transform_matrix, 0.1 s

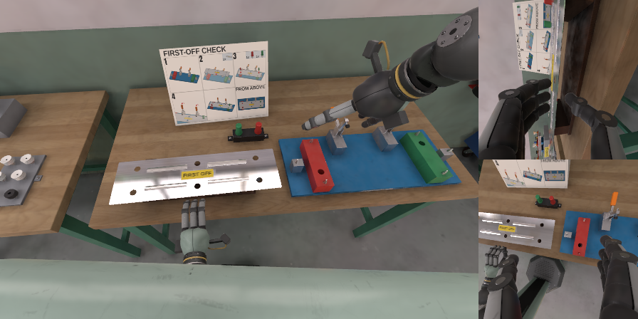R 452 -208 365, 37 23 -90, 34 -93 -10, 126, tips 0 -75 145, 23 74 147, 0 74 147, -23 74 147. L 346 141 75, 97 15 -21, -20 -2 -98, 22, tips 0 20 144, 23 -20 146, 0 -20 146, -23 -20 146. Base. Camera 121 1 704, 54 2 -84, 3 -100 0
right matrix: 0.864 0.344 0.368 0.452 0.274 -0.933 0.232 -0.208 0.423 -0.100 -0.901 0.365; gripper: 0.126; thumb: 0.000 -0.075 0.145; index: 0.023 0.074 0.147; middle: 0.000 0.074 0.147; ring: -0.023 0.074 0.147
left matrix: 0.148 -0.204 0.968 0.346 -0.989 -0.025 0.146 0.141 -0.006 -0.979 -0.206 0.075; gripper: 0.022; thumb: 0.000 0.020 0.144; index: 0.023 -0.020 0.146; middle: 0.000 -0.020 0.146; ring: -0.023 -0.020 0.146
base: 0.000 0.000 0.000

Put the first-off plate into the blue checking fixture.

right matrix: 0.864 0.345 0.368 0.453 0.274 -0.934 0.231 -0.208 0.423 -0.099 -0.901 0.365
left matrix: 0.142 -0.184 0.973 0.383 -0.990 -0.021 0.140 0.144 -0.005 -0.983 -0.185 0.075; gripper: 0.018; thumb: 0.000 0.015 0.143; index: 0.023 -0.018 0.146; middle: 0.000 -0.018 0.146; ring: -0.023 -0.018 0.146
